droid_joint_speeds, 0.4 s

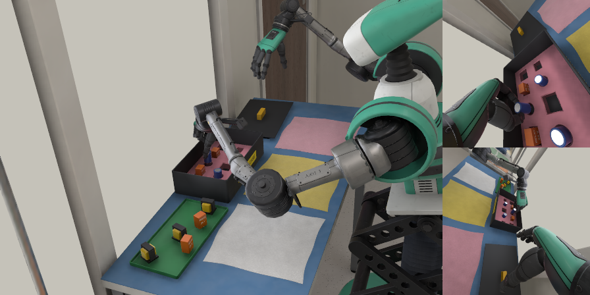R joints 71 54 -20 93 95 -103 -34, 518 -296 222, 0 0 -100, 41 91 0, 96, tips 15 -12 123, 21 106 124, 4 106 125, -13 107 122, -28 104 102. L joints 75 26 -52 84 67 -70 -34, 633 37 70, 25 7 -96, -29 96 0, 11, tips 15 -28 124, 15 -62 125, 7 -45 63, -10 -43 56, -22 -42 51. Torso joints 168. Base. Camera -8 1250 849, 38 -78 -49, -92 -39 -8

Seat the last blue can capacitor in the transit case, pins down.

[0.00, 0.00, 0.00, 0.00, 0.00, 0.00, 0.00, 0.00, 0.000, 0.000, 0.000, 0.000, 0.000, 0.000, 0.000, 0.000, 0.000, 0.000, 0.000, 0.000, 0.000, 0.000, 0.000, -0.02, -0.02, 0.01, -0.08, 0.09, 0.01, -0.20, 1.00, 0.000, 0.000, 0.000, 0.000, 0.000, 0.000, 0.000, 0.000, 0.000, 0.000, 0.000, 0.000, 0.000, 0.000, 0.000, 0.000, 0.000, 0.000, 0.000]
